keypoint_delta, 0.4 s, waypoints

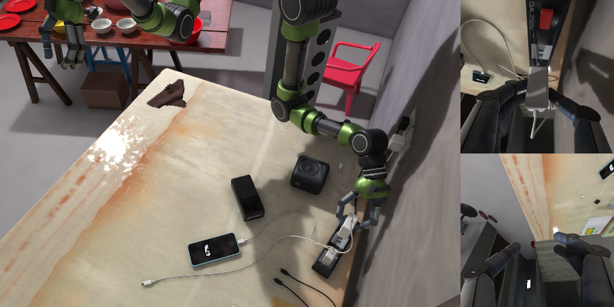R -399 480 667, -30 84 -45, 85 2 -53, 52, tips 0 -35 145, 12 34 146, -12 34 147. L 343 852 426, -45 71 -55, 78 1 -63, 22, tips 0 20 144, 12 -19 146, -12 -18 146. Base. Camera 1752, 1 78 62, 100 -1 0

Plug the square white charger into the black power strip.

R499500501497499502504499498t500500500i500500500m500501499 L502522499489500508510500491t500476490i500523490m500524489 B500500499
